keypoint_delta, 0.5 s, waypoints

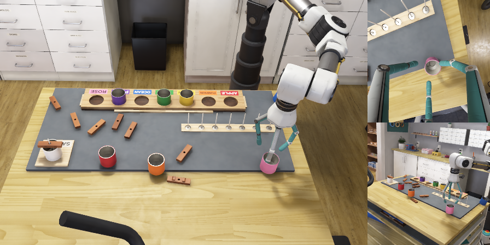R 308 861 707, -1 100 1, 67 1 -75, 68, tips 0 -40 199, 35 20 199, -35 20 199. Base. Camera 1818, 2 72 69, 100 -3 0

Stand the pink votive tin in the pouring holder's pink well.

R509511492500501502506498495t500500500i500500500m499499500 B501500500
